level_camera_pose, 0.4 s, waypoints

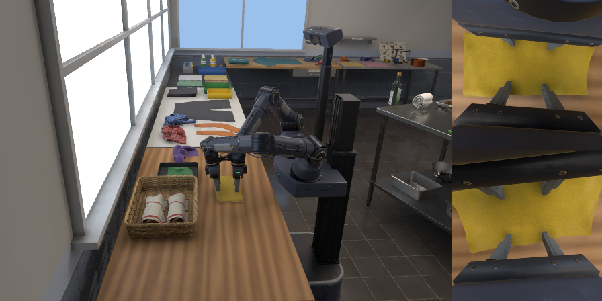R 74 890 1648, -1 100 0, -1 0 100, 64. L -18 888 1649, 21 98 0, 1 0 -100, 64. Base. Camera 905, 1 39 92, 100 -2 0
R519723662499600500499500600064 L495722662521598500501500400064 B500500500

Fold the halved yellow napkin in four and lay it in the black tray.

R519724662499600500499500600057 L496723662521598500501500400057
